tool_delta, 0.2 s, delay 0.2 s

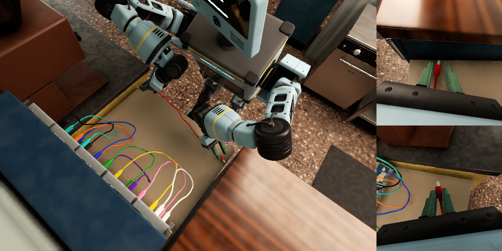R -142 736 548, -66 74 10, 21 6 98, 14. L 204 858 292, 46 69 -56, -77 1 -63, 28. Base. Camera 899, 6 89 45, 100 -7 0

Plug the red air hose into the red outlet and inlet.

R500500500500500500486 L498499502500500500500
